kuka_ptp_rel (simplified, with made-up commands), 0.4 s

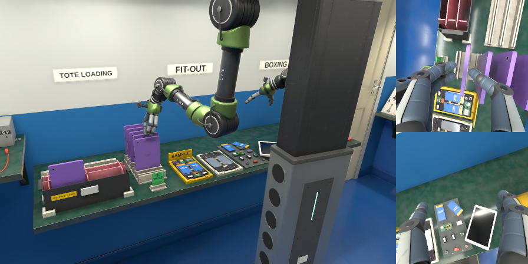R joints 15 -6 117 48 -79 73, 556 -243 1118, 65 -4 -76, -13 -99 -5, 126, tips 0 -75 146, 12 74 147, -12 74 147. L joints 21 -2 111 -9 -73 159, 446 433 1053, -19 33 -93, 98 16 -15, 23, tips 0 21 145, 12 -19 146, -12 -19 147. Torso joints 831. Base. Camera -756 680 1542, 86 -36 -37, -37 -93 3

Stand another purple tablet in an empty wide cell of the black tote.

L: PTP_REL {A1 -0.10, A2 0.04, A3 -0.17, A4 -0.08, A5 0.12, A6 0.13}
L: GRIP(23.2)
